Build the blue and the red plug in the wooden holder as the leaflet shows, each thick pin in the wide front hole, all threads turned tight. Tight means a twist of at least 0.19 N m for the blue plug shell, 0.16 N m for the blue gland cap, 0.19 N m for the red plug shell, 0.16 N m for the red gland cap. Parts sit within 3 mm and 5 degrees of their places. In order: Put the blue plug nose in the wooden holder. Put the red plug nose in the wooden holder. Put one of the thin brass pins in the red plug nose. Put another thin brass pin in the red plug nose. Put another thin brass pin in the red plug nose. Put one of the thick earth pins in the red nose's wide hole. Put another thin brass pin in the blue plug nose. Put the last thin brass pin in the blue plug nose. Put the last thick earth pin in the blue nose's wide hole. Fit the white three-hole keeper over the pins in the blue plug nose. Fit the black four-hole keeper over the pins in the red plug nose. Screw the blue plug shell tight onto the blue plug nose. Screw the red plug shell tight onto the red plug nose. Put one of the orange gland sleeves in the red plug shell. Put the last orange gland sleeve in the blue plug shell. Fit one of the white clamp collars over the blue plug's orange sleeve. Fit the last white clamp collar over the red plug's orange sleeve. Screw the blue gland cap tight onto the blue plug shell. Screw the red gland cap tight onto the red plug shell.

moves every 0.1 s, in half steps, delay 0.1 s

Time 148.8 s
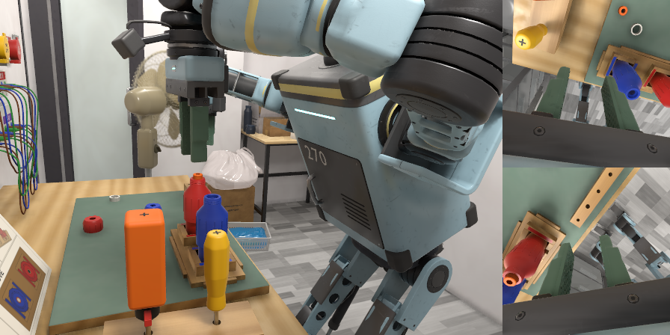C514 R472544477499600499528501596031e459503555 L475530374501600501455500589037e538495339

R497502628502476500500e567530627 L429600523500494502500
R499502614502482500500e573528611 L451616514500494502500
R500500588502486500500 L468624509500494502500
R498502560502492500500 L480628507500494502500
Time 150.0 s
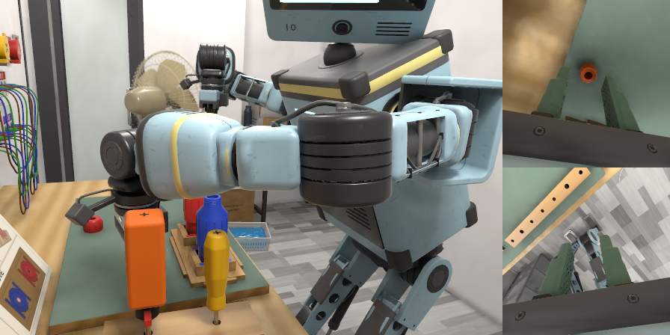C514 R471545508500600500510500600031e477510582 L458583379500600501447499585037e526520343

L498518502
L498520502
L498516502
L500510502
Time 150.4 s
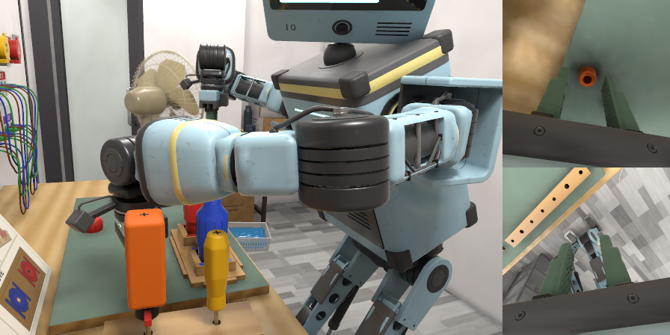C514 R471545508500600500510500599031e477510582 L458587380500600501447499585037e526522344

hold
hold
L500500500500500500477
hold
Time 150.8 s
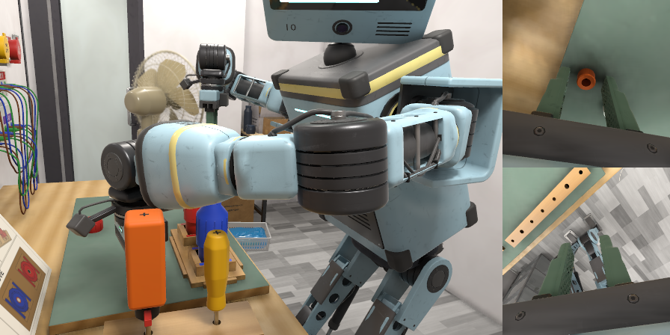C514 R471545508500600500510500600031e477510582 L458588380500600501447499585037e526522344

hold
hold
hold
hold
L502478500500500500497
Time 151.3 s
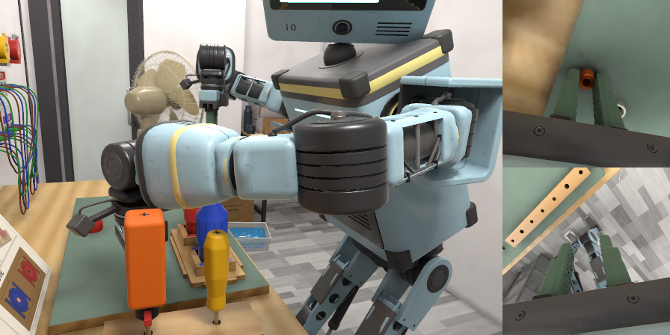C514 R471545508500600500510500600031e477510582 L458588380500600501447499585017e526522344

L504452502
L510420510
L521400521
L533390535
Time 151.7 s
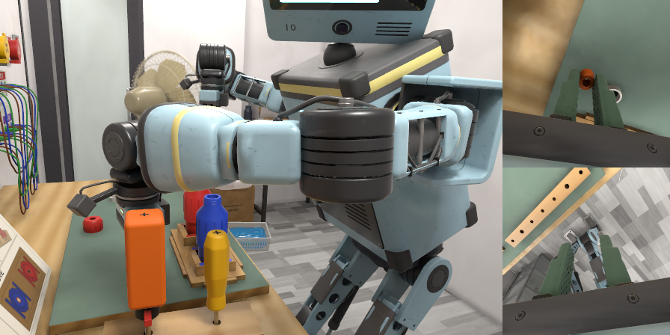C514 R471545508500600500510500599031e477510582 L459578381500600501447499585016e527517343

L546396546500500500500
L558404556
L567418561
L571440567500500500500e506462504
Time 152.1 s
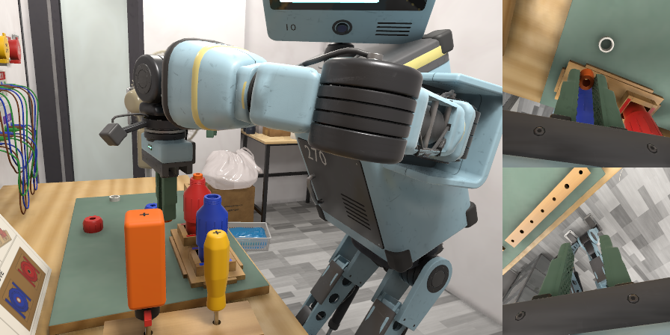C514 R471545508500600500510500599031e477510582 L471553392499600500447499585016e530504342

L571464569e502470506
R500500500 L550498550e500488502
L525524525
L508524510
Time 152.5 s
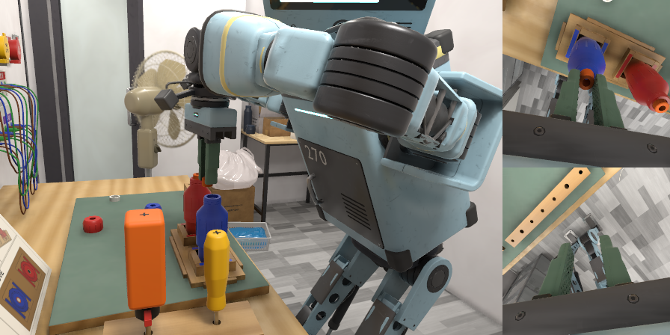C514 R472545508500600500510500599031e477510582 L484547404498600500447499585016e531500343

L502508502
hold
hold
L500506502
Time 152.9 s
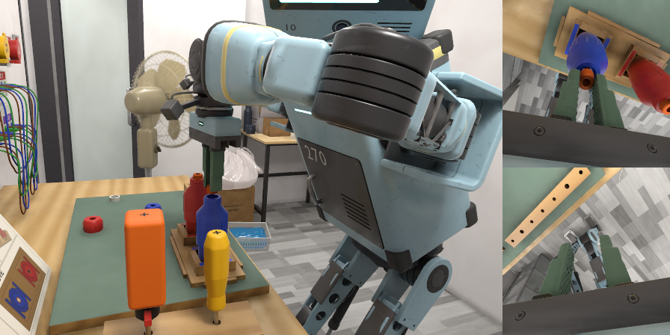C514 R472545508500600500510500599031e477510582 L485550405499600500447499585016e530502342

L502512504
L502516502
L500514500
L500510500
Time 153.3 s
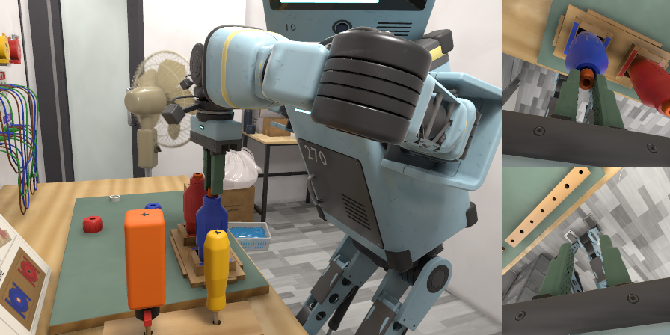C514 R471545508500600500510500599031e477510582 L485552405499600500447499585016e530503342

hold
hold
hold
L500500500500500500515
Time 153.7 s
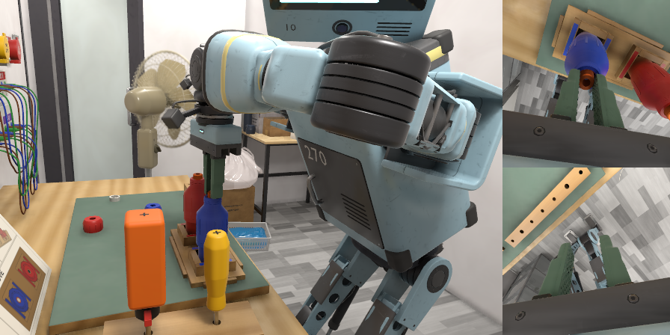C514 R471545508500600500510500599031e477510582 L485553405499600500447499585016e530503342

hold
hold
hold
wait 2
L498482500500500500515
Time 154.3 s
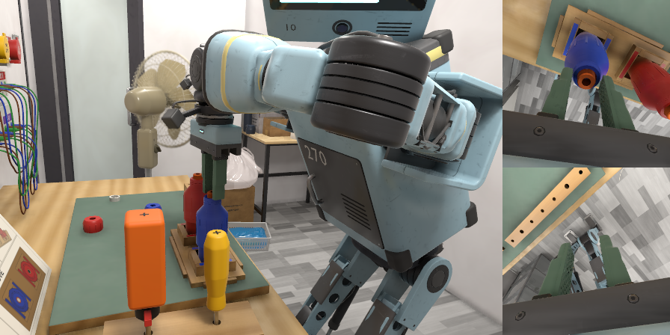C514 R471545508500600500510500599031e477510582 L485553405499600500447499585031e530503342

L492468496500496500500
L467482485500486500500
L441510474500476500500
L433530469500468500500
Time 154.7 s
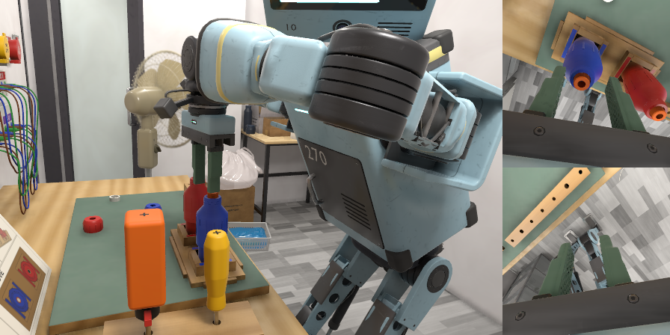C514 R472545508500600500510500599031e477510582 L478550402499600500439499579046e528503344

L437542471500466500500e484514511
L447552476500466500500
L453560480500466502500
L461570484500466502500
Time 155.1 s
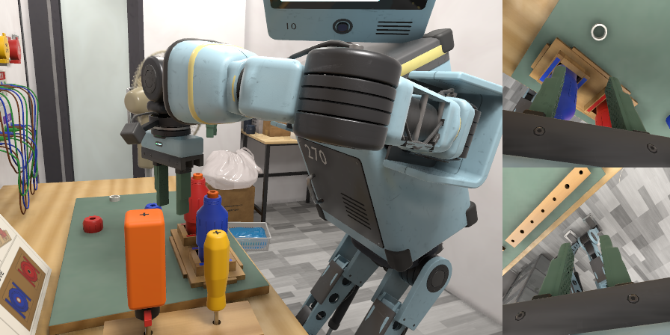C514 R471545508500600500510500599031e477510582 L467559397500600501422499563046e525506346

L469574485500464500500
L480576491500464500500
L488576494500468502500
L494562498498476502500
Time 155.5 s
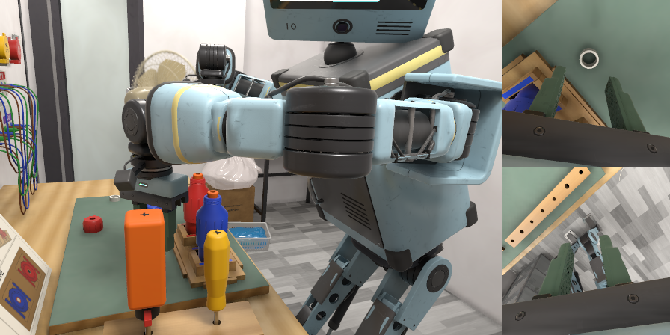C514 R471545508500600500510500599031e477510582 L461576395500600501408499540046e522514348

L498546498498484500500
L498522500
hold
L500500500
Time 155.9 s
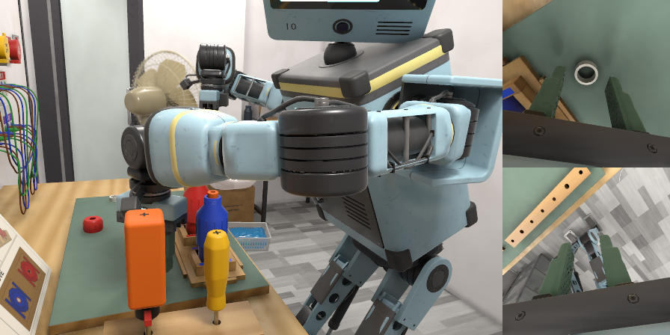C514 R471545508500600500510500599031e477510582 L460584394499600500405499530046e521519348

hold
L502502500
L502510500
L502522500
L500524500
L500520500
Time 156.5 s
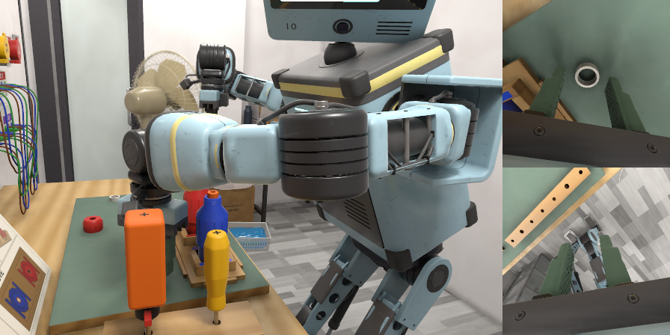C514 R472545508500600500510500599031e477510582 L460586394499600500405499531046e522521348

L500512500
hold
hold
L500500500500500500476
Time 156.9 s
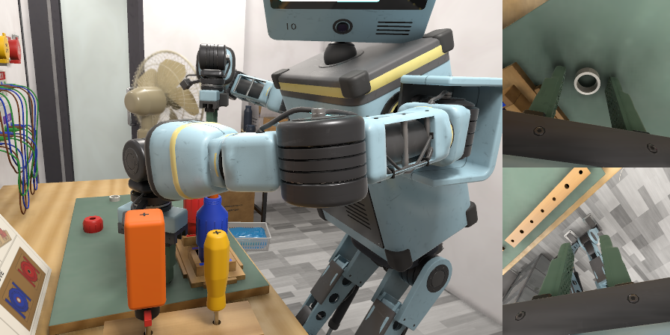C514 R472545508500600500510500599031e477510582 L460589394499600500405499531046e521522348

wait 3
L500500500500500500494
hold
hold
L500480500500502500500
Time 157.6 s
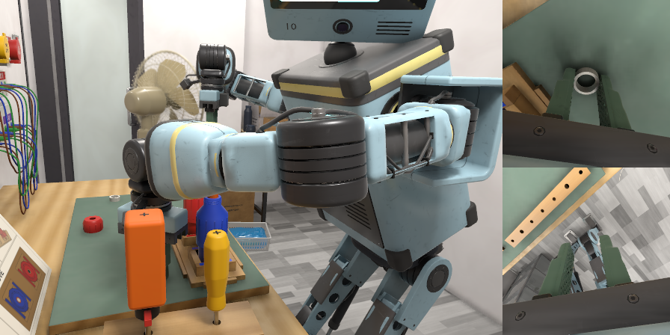C514 R471545508500600500510500599031e477510582 L460589394499600500405499531026e521522348

L500458500500508500500
L504434502500518500500e506460494
L506416504502528500500e510452492
L512406506500532500500
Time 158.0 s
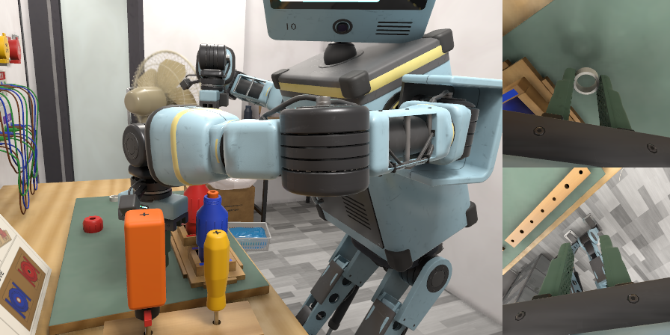C514 R471545508500600500510500600031e477510582 L461578395499600500408499540026e522515347

L518408509500532500500
L526410511500534500500
L535414515500534498500
L547422520500534498500
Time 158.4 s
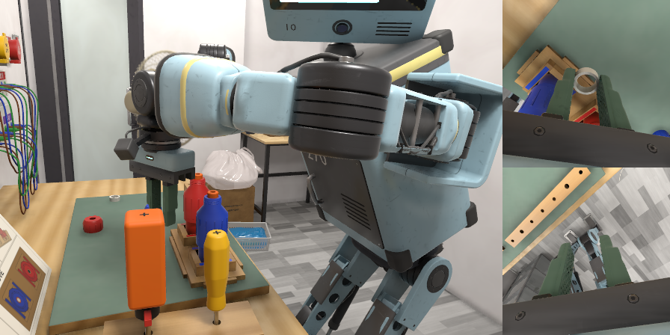C514 R471545508500600500510500599031e477510582 L466558397499600501422498562026e525505346

L557434526500534500500
L569456531500534500500e521472487
L571480533500530498500e520482489
L551506524502522498500
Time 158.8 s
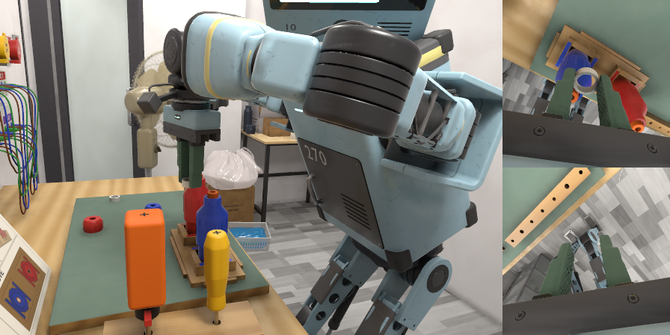C514 R472545508500600500510500599031e477510582 L479546403498600500440499580026e530499344

L527524513502512498500
L510520504500504500500
hold
L500502500
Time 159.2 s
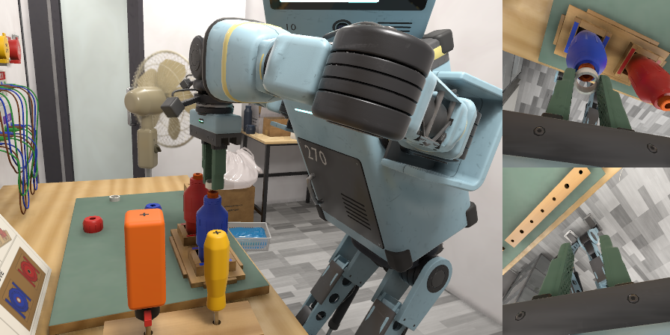C514 R471545508500600500510500599031e477510582 L485549405499600501447499585026e530501342

hold
hold
hold
L498506500
L498512502
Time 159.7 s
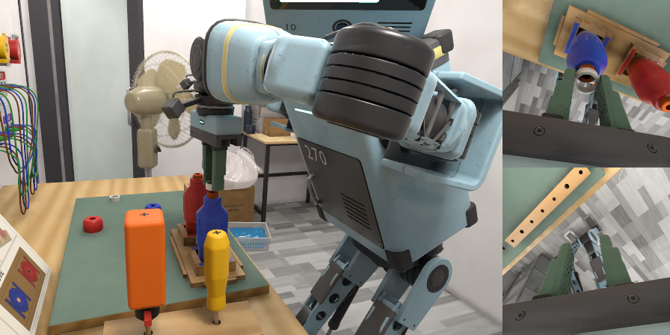C514 R471545508500600500510500599031e477510582 L485549405499600500447499585026e530501342

L498518502
L500518500
L500512500
L500504500
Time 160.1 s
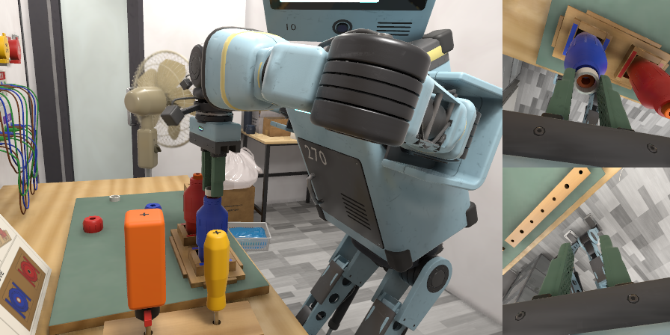C514 R471545508500600500510500599031e477510582 L485552405499600500447499585026e530503342

hold
hold
L500500500500500500513
hold
hold
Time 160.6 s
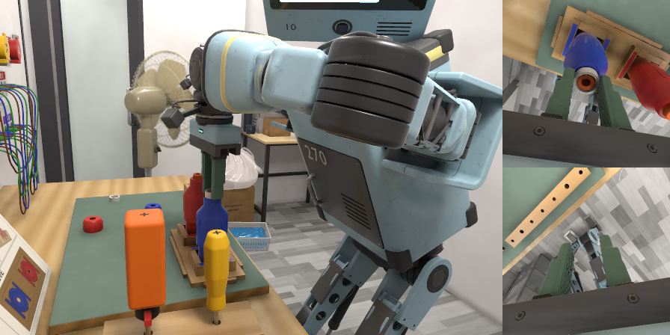C514 R471545508500600500510500600031e477510582 L485553405499600500447499585034e530504342

hold
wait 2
R480498495500498500515 L504478496
R453498486500496500500 L514454489
R421512477500492500500 L537436470500502500500
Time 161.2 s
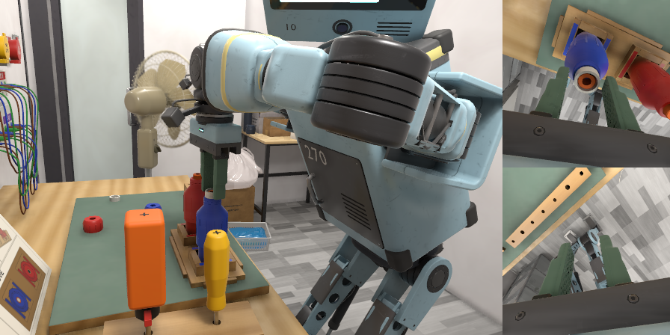C514 R470545508500600500509500600032e477510582 L485551405499600500447499585039e530503342

R395528468500488500500 L562428449500504498500e570468459
R384540465500486500500e462510460 L577430435500504498500
R382548465500486502500e462508454 L587434428500504498500
R382554465498484502500 L593444426500506498500
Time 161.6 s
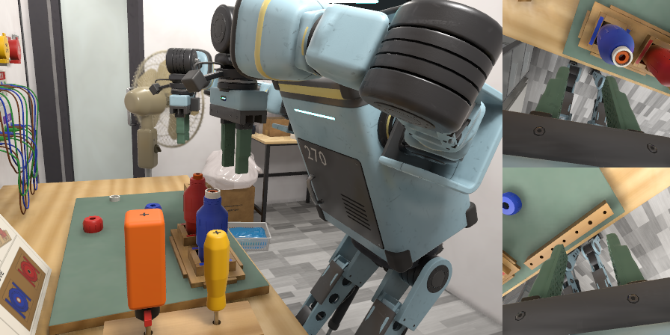C514 R449550502501600500501500600046e469512574 L497537395499600500449499586039e544497335

R387562467500482502500 L597460424500506498500
R387568469500482502500 L599480420500506498500
R393576468500484502500 L595506422
R405586472500486502500 L572550443500504498500
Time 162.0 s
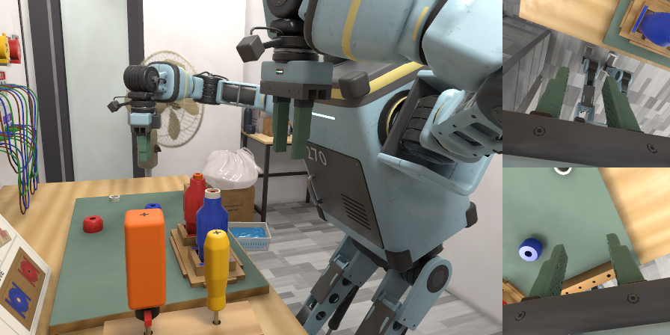C514 R424563495501600500489500599046e460516561 L518528379499600500453499588039e568499326

R423590477498488502500e478530445 L545582466e580544491
R449576486498492502500 L519578485
R476554495 L506556498
R492530498500498502500 L502530502
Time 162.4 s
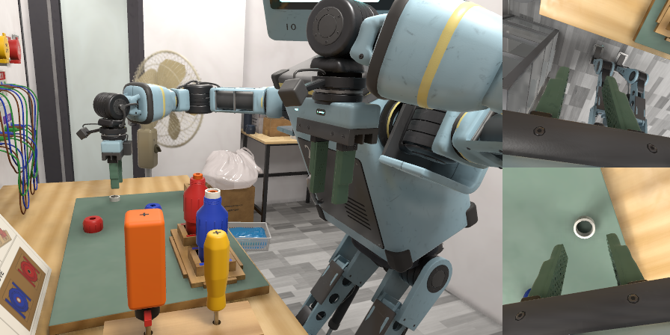C514 R407581490501600500480500598046e455523549 L529541370500600501454499589039e586509323

hold
hold
hold
R500512500
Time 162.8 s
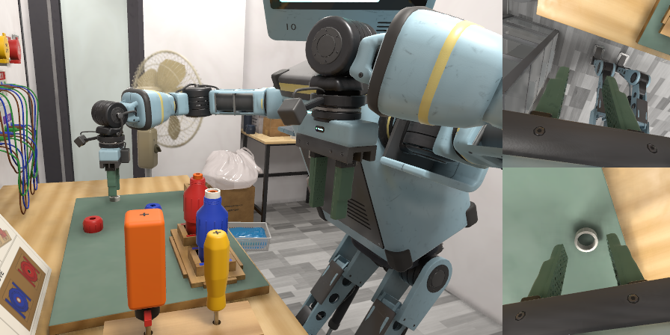C514 R406584490500600500479500598046e455524548 L529545370500600500454500589039e587510323

R500522500
R500526500
R500520500
R500512500
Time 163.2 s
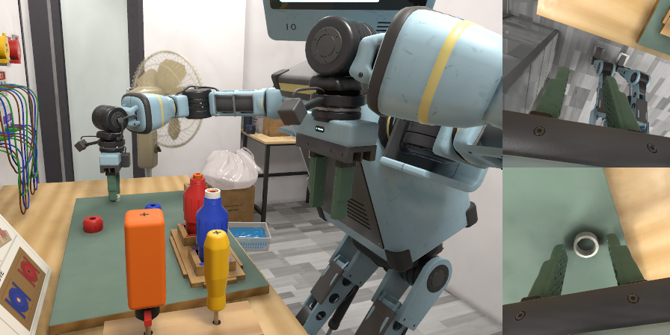C514 R406589490500600500479500598046e455526548 L529545370500600500454500589039e587510323

hold
hold
R500500500500500500476
hold
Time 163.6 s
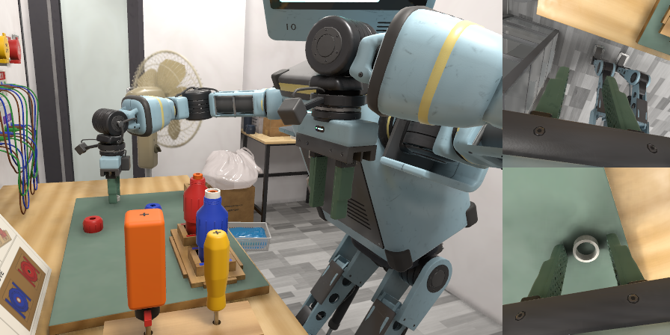C514 R406590490500600500479500598046e455527548 L529545370500600500454500589039e587510323

hold
hold
hold
R500500500500500500493
R500500500500500500504
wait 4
R502478498
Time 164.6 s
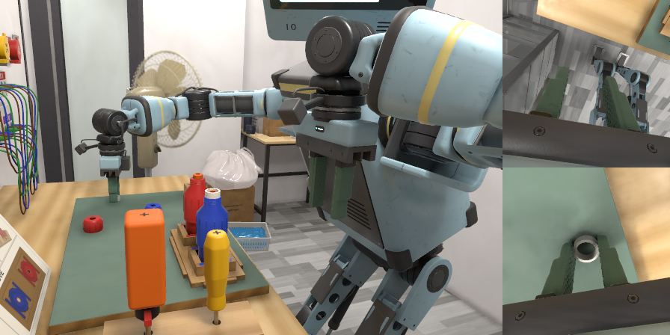C514 R406590490500600500479500598027e455527548 L529545370500600500454500589039e587510323

R508452494
R523426479
R543412464
R560410449
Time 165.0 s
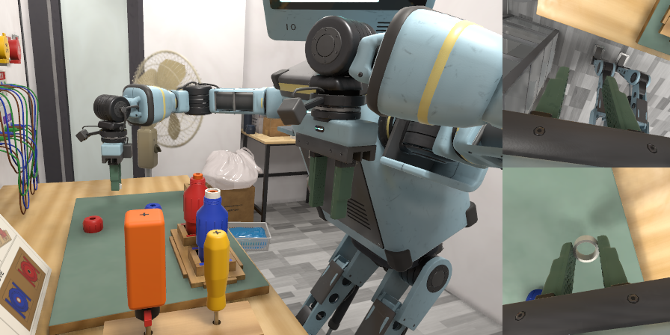C514 R410578486500600500480500598027e455523548 L529545370500600500454500589039e587510323

R572418439500500500500
R579428431e493462472
R585438428
R589444426
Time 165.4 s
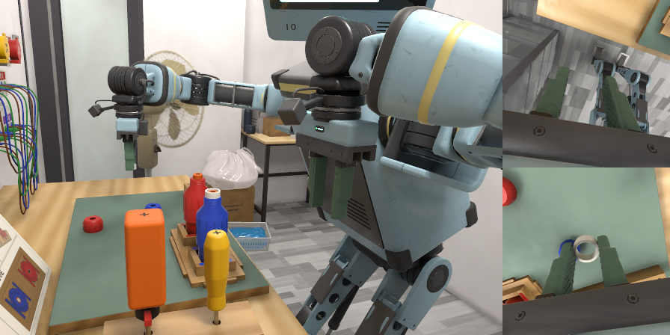C514 R428559471499600500479500598027e454513543 L529545370500600500454500589039e587510323

R589450424
R591458422
R593462420e495468430
R595468420
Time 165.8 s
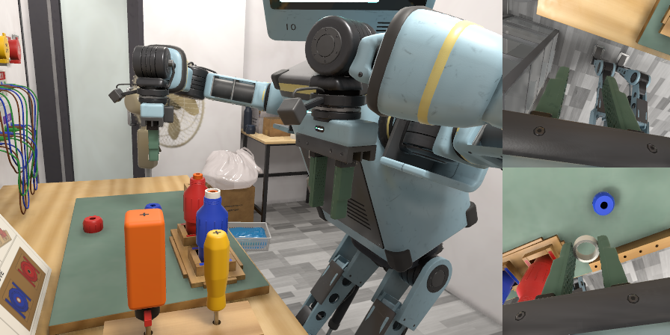C514 R446550456499600500480500598027e452509533 L529545370500600500454500589039e587510323

R595476420
R593488422
R583502429
R560518449
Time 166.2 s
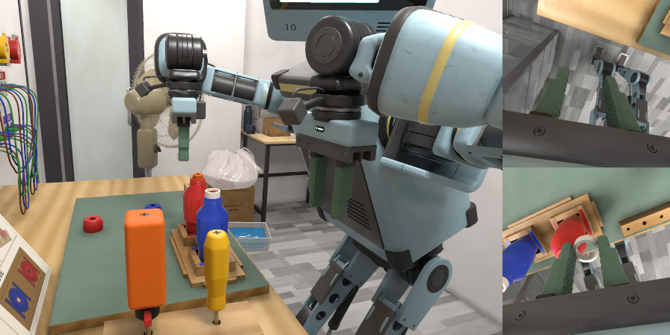C514 R466546438499600500479499598027e453504515 L529545370500600500454500589039e587510323

R535526473
R514518489
R502506498
hold
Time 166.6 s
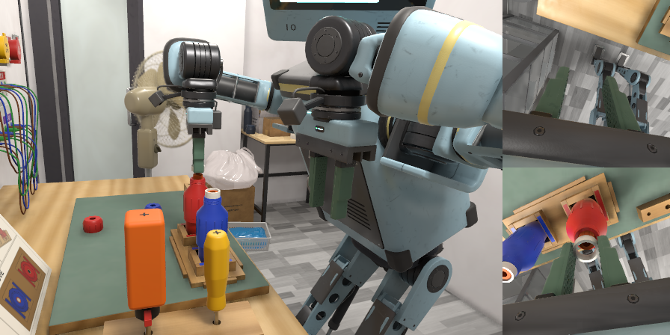C514 R473550433499600500480500598027e454505506 L529545370500600500454500589039e587510323

hold
R498508500
R498514502
R500518502
R500518500
